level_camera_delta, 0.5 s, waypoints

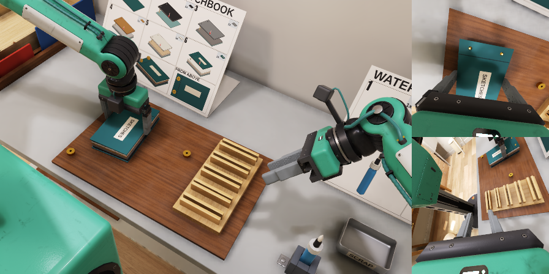R 163 556 398, -73 68 2, 39 39 84, 36. L -151 725 658, 0 100 1, 91 0 -40, 104. Base. Camera 771, 5 76 65, 100 -7 0

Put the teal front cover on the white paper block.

R500500500 L500503499500500500491 B500500500
